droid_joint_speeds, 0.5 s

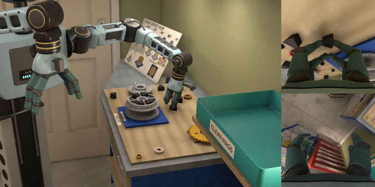R joints 132 17 -125 50 -48 102 114, 560 -191 372, 0 0 -100, 0 100 0, 112, tips 19 -66 131, 19 66 131, -19 66 131, -19 -66 131. L joints 64 92 -80 89 -85 85 -70, 341 536 40, -19 -8 -98, 39 -92 0, 24, tips 18 19 130, 19 -21 130, -19 -7 126, -19 8 126. Torso joints 718. Base. Camera 1347 -639 785, -65 64 -41, 70 72 0

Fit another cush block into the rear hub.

[0.00, 0.01, 0.00, 0.01, 0.00, 0.00, 0.00, 0.00, 0.000, 0.000, 0.000, 0.000, 0.000, 0.000, 0.000, 0.000, 0.000, 0.000, 0.000, 0.000, 0.11, 0.09, 0.15, 0.12, 0.01, 0.26, 0.02, 0.92, 0.000, 0.000, 0.000, 0.000, 0.000, 0.000, 0.000, 0.000, 0.000, 0.000, 0.000, 0.000, 0.000, 0.000, 0.000, 0.000]
